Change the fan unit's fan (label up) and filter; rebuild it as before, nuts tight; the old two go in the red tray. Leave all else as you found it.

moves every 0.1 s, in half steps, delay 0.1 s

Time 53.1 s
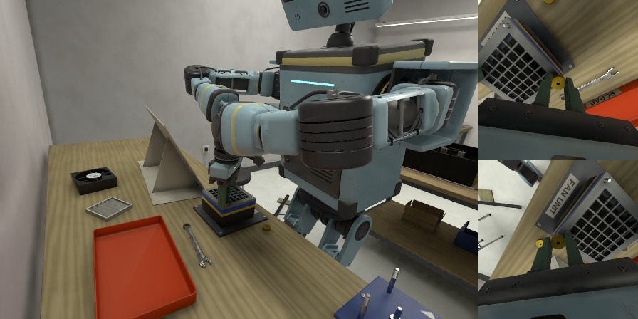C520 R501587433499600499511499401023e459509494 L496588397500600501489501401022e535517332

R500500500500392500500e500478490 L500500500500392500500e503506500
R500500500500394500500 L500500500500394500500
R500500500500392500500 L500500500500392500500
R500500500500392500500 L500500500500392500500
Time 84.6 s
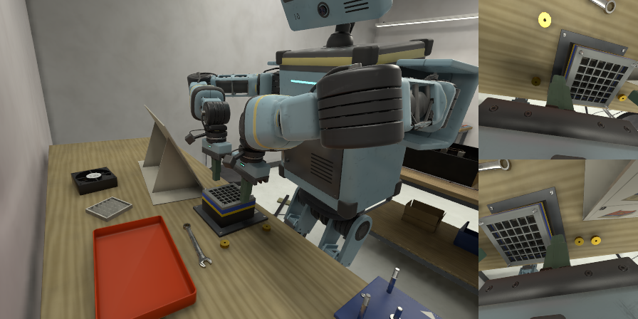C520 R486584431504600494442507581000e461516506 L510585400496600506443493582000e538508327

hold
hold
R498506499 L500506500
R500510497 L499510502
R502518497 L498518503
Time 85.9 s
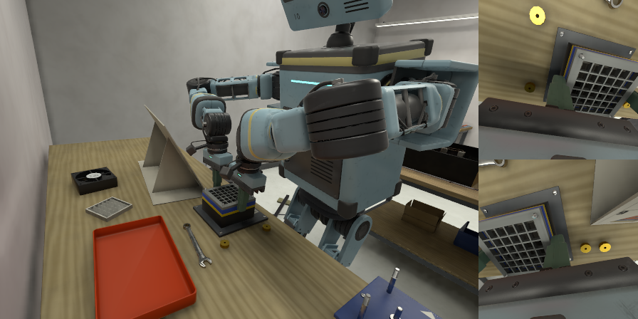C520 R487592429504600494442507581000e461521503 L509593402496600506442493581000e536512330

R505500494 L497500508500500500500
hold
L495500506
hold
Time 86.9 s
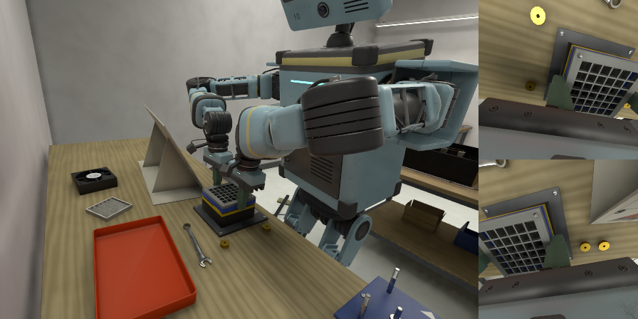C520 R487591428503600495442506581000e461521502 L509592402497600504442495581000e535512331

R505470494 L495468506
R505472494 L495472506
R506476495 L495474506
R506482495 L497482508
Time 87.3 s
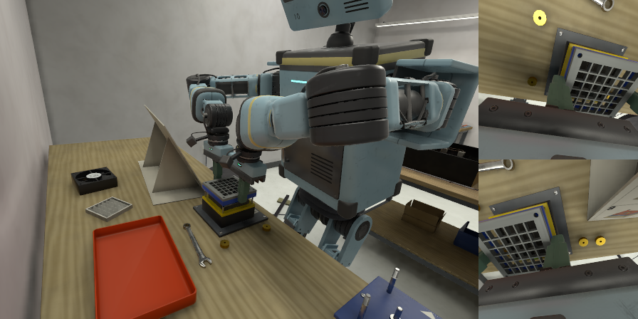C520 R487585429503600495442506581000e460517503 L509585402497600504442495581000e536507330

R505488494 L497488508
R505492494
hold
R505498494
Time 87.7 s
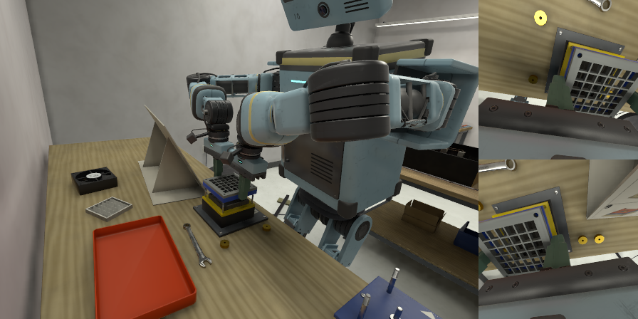C520 R487583429503600495442506581000e460517503 L509584402497600504442495581000e536507330

hold
L495496506
R508494489e500492490 L496492502
R511490481 L500490497
R522488464 L510488483
R533490448 L519488467
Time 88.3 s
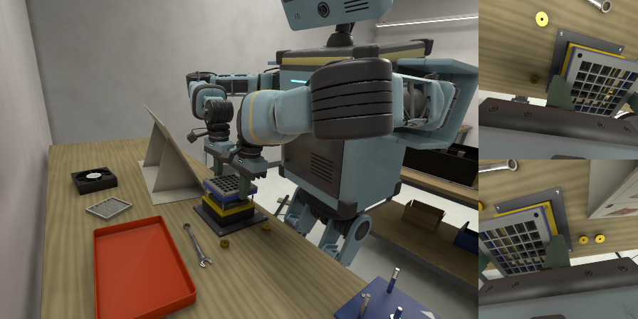C520 R488582428503600495442505581000e460515501 L509583401497600504442495581000e537506329

R542492432 L527490450
R549496419 L533494438
R553496415497500498500e510504405 L537496433
R554496416e516502407 L537496433
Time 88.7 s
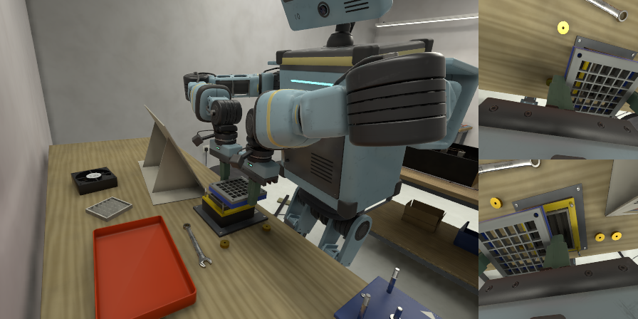C520 R496581414503600496442505582000e461516482 L517582387497600504442495581000e551504316

R553498417e521506411 L538498434
R552504419e524512416 L537504436504502501500
R548518424e528518424 L534518440
R543530427 L530530445
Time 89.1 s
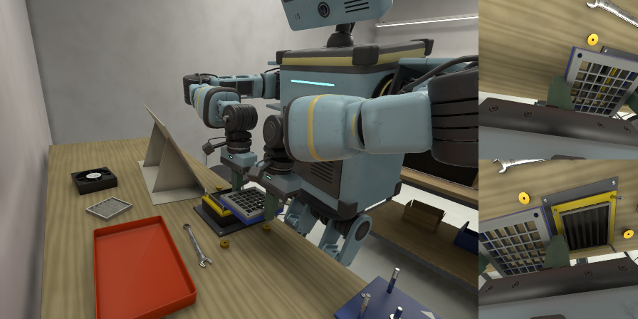C520 R505582398503600497443505582000e466518464 L526583371498600504443495582000e569505305

R540546435 L527546453
R537558443 L524560461e549526484
R533562448 L518564466e538526488
R530558452 L515560469e533526492
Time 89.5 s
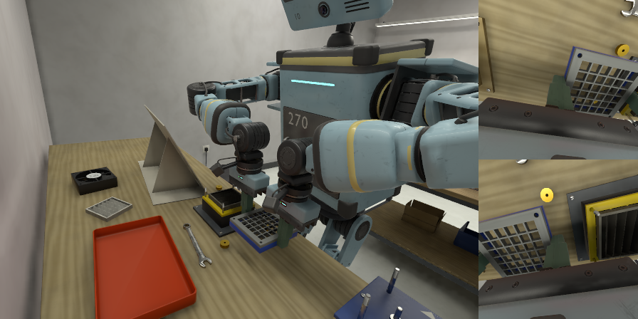C520 R511592388503600497443505582000e471524455 L532592361498600504443495582000e578509302

R527550463 L513552479e524524495
R520538473 L505540489e514518498
R513528482 L500528500e503512500
R511518488 L496518505
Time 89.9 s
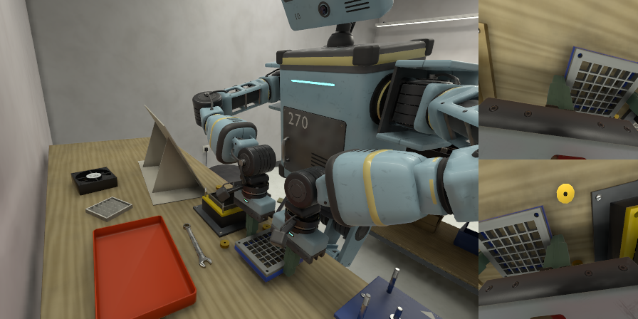C520 R515603381503600496443505582000e477531449 L536604354498600504443495582000e583514301

R509510491 L494510508
R507504490 L494504508
hold
hold
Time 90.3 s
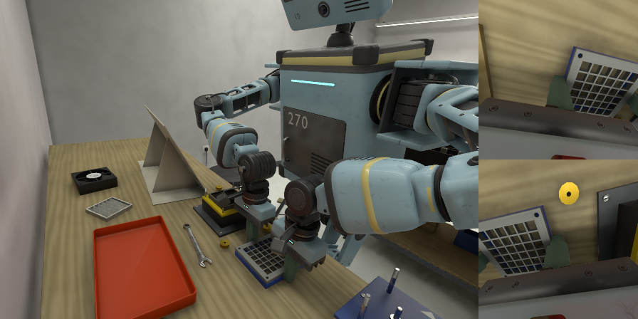C520 R515606381503600496443505582000e478532448 L536607354498600504443495582000e583515301

R506502492 L495500506
R505502496 L496500505
R503502500 L500500500
R500502503 L502500497
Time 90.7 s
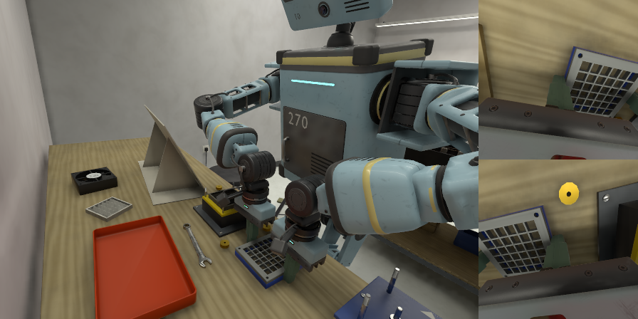C520 R515606381503600495442506582000e477532449 L536607354497600505443495582000e583515301

R496502505 L504500495
R496500505 L504500495
hold
R499500502
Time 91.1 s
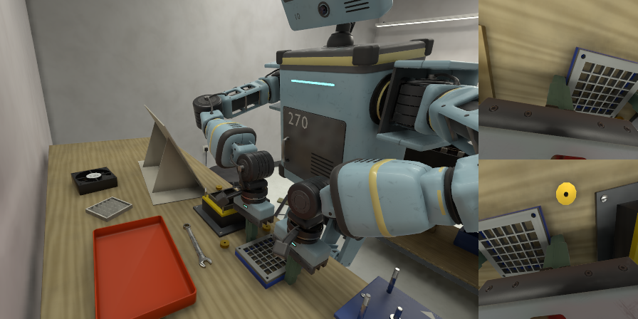C520 R515606382504600494442507581000e477533450 L537607353497600506443493582000e585515301

hold
hold
R500492500 L500492500
R500484500 L502484501
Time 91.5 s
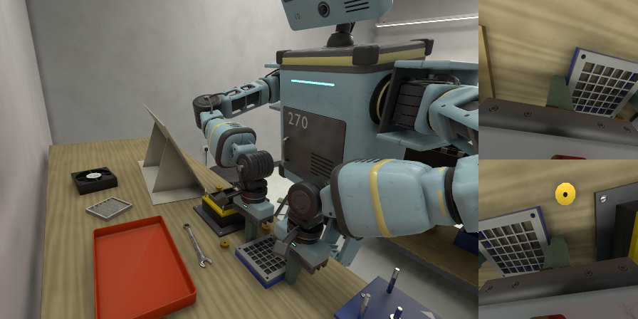C520 R515606382504600494442507581000e476533450 L537607353497600506443493582000e585515301

R498468503 L498470506499500502500
R494452508500502500500 L493458510499500502540
R487436521 L483450527499500502540
R480430535502502501500e469454529 L474450546497500500540
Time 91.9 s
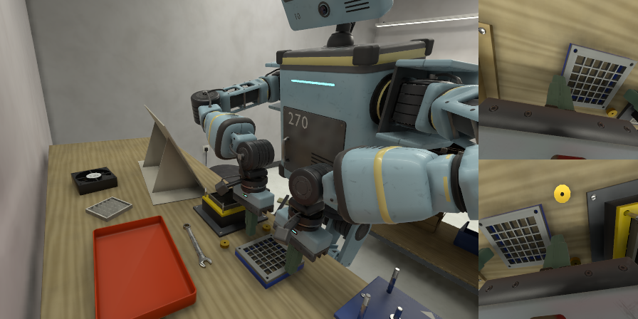C520 R514598383504600494443507582000e475529451 L536599355496600505443493582006e586512300

R469432552503504502500e464450546 L462454566496500502540e417478521
R462438566502504501500e462456562 L452458579495500504540
R455450576503504500500 L449460587495500504540
R451466583503506500500 L449462587496500502540
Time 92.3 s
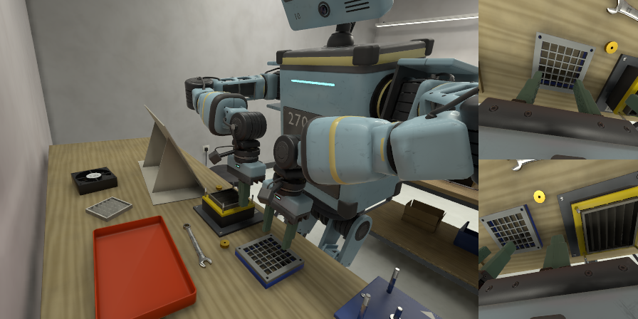C520 R507583395502600495445506583000e467519461 L527589370494600502443495582064e570508305

R448478588503506502500 L446466587496500502533
R446486591503504502500 L446474587495500504500
R446490594503504500500e483482604 L447484590495500504500e405492579
R446490594503504500500e491480607 L446490591495500504500e412494587
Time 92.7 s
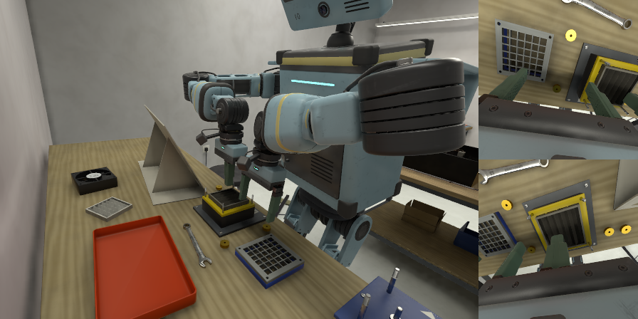C520 R495579415501600496448504585000e461516482 L516583389492600498443497582104e548506318

R447490593503504502500e500484609 L446496591495500504500e422500589
R447490593503504502500e509486610 L448500588495500504500
R447490593503506500500e517486609 L453510577495500504500
R447490590503506500500 L462518562
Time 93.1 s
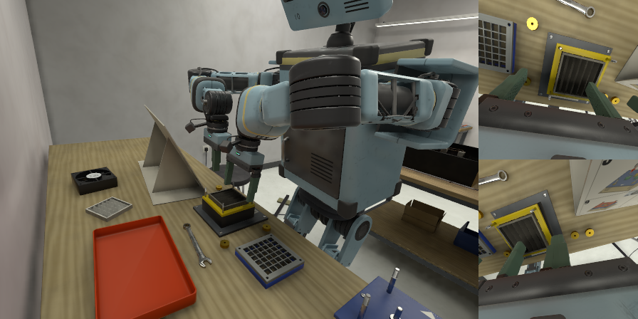C520 R484576435500600498451502587000e460512506 L504582408489599494443499582104e530505338

R451492583 L476522539498500503500
R458492571503502502500 L489520519
R472494549 L495512506
R484496528502502501500
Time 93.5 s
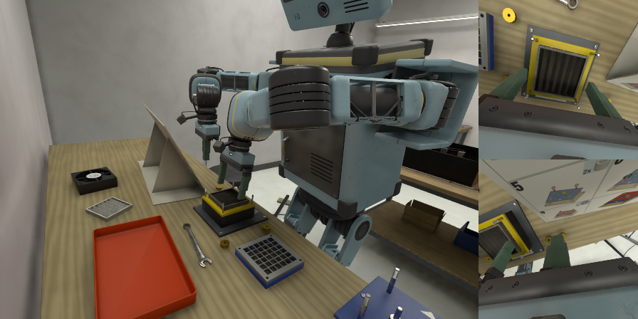C520 R473574454500600500453500588000e467510530 L499586416488599492443500582104e524509349

R492498511 L500500497500500500500
hold
hold
L500500500
hold
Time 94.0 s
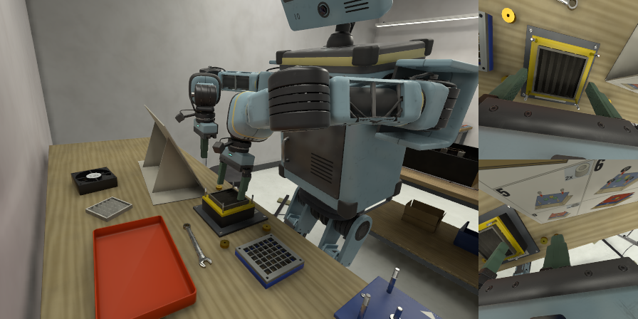C520 R472574455500600500454500589000e468510531 L499586416488599492443500582104e524509349

hold
hold
R498500499
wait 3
L500506500
L498512499
